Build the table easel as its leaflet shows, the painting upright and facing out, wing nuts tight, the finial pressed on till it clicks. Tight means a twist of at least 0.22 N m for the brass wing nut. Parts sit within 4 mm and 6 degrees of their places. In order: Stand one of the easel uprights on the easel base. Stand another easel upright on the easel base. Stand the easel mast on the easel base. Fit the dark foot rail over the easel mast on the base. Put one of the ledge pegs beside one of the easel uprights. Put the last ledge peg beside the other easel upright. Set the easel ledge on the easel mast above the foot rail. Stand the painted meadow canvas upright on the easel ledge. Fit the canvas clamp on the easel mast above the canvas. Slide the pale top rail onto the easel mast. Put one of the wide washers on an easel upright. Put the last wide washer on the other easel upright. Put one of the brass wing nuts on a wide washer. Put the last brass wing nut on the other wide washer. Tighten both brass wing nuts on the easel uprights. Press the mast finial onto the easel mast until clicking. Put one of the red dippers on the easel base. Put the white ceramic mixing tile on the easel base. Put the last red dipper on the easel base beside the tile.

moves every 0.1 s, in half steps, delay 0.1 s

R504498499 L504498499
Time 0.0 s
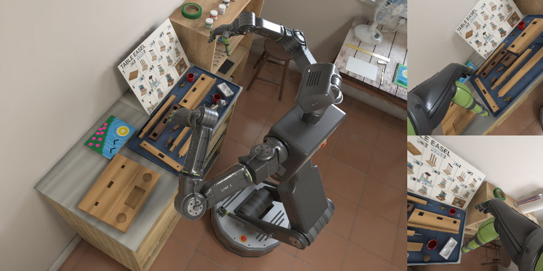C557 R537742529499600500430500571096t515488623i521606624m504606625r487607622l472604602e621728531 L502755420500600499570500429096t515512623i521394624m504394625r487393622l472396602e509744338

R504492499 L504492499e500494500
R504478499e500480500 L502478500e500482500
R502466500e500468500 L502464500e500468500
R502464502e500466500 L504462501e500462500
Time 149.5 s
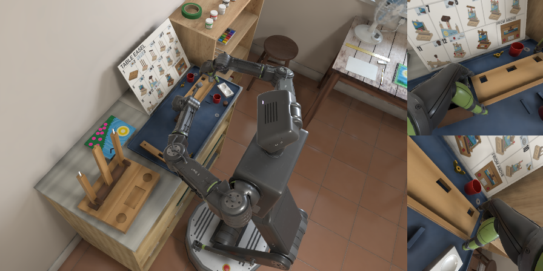C557 R534812546526594520415512551065t515492624i515601625m507544574r490540566l479539559e614759501 L502813493532589533586488450064t515508624i515402626m506456574r490460566l479461559e496760388

Li500496499
R502496498
Rt500507500i500494500 Lt500493501i500502500
Lt500493500
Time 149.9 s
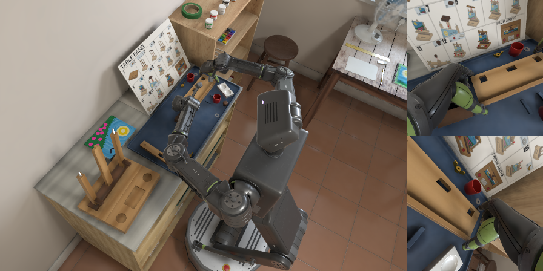C557 R534812546526594520415512551062t515494624i515599625m507544574r490540566l479539559e614759501 L502813493532589533586488450063t515506624i515400625m506456574r490460566l479461559e496760388

Rt500506500i500497500 Lt500499500i500504500
Rt500504501i501496501r500500499 Lt500499501i500502501
Rt500509502i501490502m500500498r500500498l500500498 Lt500493502i500508502m500500499r500500499l500500499
Rt500514502i501484503m500500497r500500497l501500497 Lt500485502i500513502m500500497r500500497l500500497
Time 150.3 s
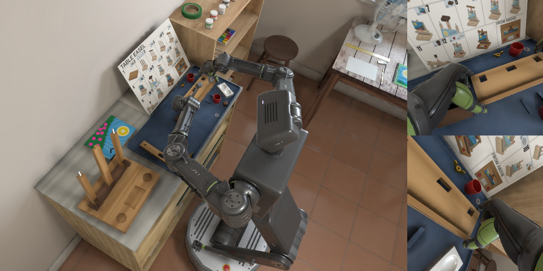C557 R534812546526594520415512551058t515497624i515597625m507544574r490540565l478539559e615759501 L502813493532589533586488450060t515504625i515402626m506456574r490460566l479461559e496760388

R501490496t500515501i500484502m500500497r500500497 L502490498t501484501i501515502
R502480498t500515501i500483502m500500497r500500497l501501497 L502480498m500500497r500500497l501500497
R500466498m500500497r500500497 L502466498m500500497r500500497e495478505
R499454496m500500497r500500497l500500498 L499456496i500514502m500500497r500500497l501499498
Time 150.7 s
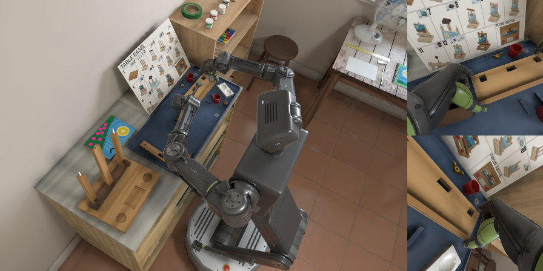C557 R534809546526594520415512551057t515498624i515596626m507544570r491540561l479540555e615758501 L502809493532589533586487450057t515502625i515403626m506456570r490460562l479461555e495758389

R499452496m500500497r500500497l500500498 L499454494m500500497r500500497l500500498
R500460498 L501462496
R502474498m500500497r499501497l500501498 L499476496t500487501m500500497r500499497l500500498
L500488498
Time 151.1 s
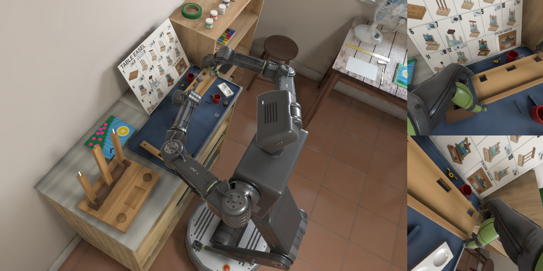C557 R534801546526594520415512551057t515498625i515596626m507544566r490540558l479540553e615755502 L502802493532589533586488450057t515502625i515403626m506456566r491460559l479460553e493754388

Rm500500497 Lm500500497
Rt500515501m500501498r500501499l500501499 Lm500499498r499499499l500499499
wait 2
Rr500502499 Lr500499499l500499499
R499492494 L499494494
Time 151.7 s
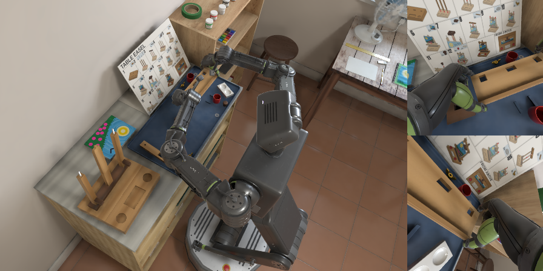C557 R534801546526594520415512551058t515498624i515596626m507545563r490542556l478542551e615755502 L502802493532589533586488450058t515502625i515403626m506455563r490458557l478459551e493754388

R492474487 L494476485
R485454476 L488454473500498500500
R477440463502498500500 L480440458e464468474
R469432452 L473434447500498500500e453446464
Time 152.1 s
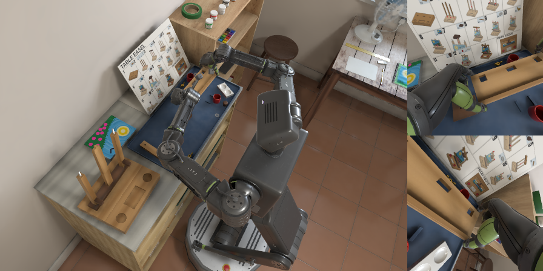C557 R531793542526594521415512551058t515498624i515596626m507545563r490543556l478542551e612755503 L499794488532589533586488451058t515502625i515403626m506455563r490458556l478458551e487750384

R464430444500498500500 L468432440e452446458
R464432440 L465434436500498498500e455458449
R463434436500498500500 L463434434
R463436436 L461438435
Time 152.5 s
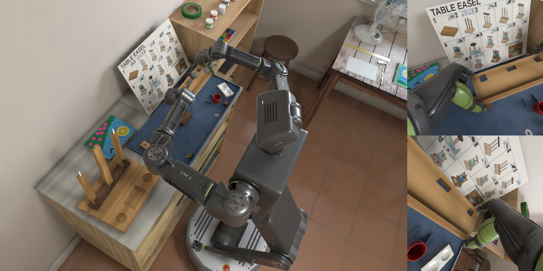C557 R523779529525594521414512549058t516498624i515596626m507545563r490543556l478542551e603755504 L492779475532589534587488452058t515502625i515403626m506455563r490458556l478458551e477740372

R461438435 L461440435498500500500
R459438435 L461440433498498500500
R459440435e429486499 L461440431500498500500
R459440433498498502500e440464502 L461440431
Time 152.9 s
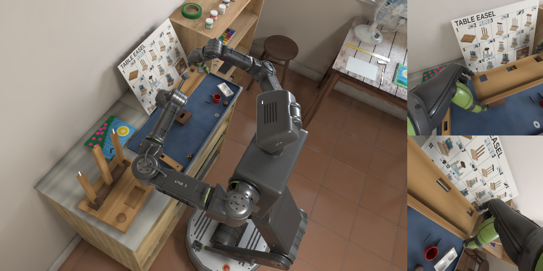C557 R514766515525594521414512549058t516498624i515596626m507545563r490543556l478542551e588754504 L483766461531589534587488453058t515502625i516403626m506455563r490458556l478458551e470735359

R459442431496498503500e448448503 L458442429
R461444431494500503500e452442500 L460444429
R461444433491500505500e455438498 L458446429498498500500e486490441
R459446433489500506500e459434495 L458446429e490490443
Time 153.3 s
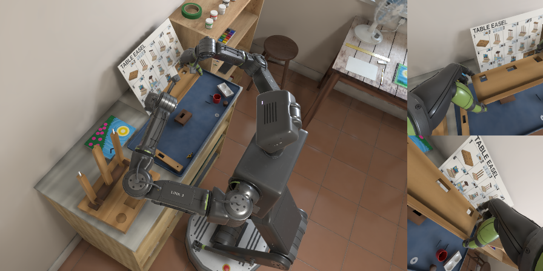C557 R504754500522596518413512548058t516498625i515596626m507545563r490543556l478542551e577741504 L474754445530589535588488453058t515502625i516403626m506455563r490458556l478458551e466730344

R459448431489500508500e461432493 L458450429e494482438
R459446431487502508500e464430487 L456448429500498500500
R459448431485502508500e468432484 L458448427
R459450431485500508500e469434480 L458450425t502486502m500500499r500499500
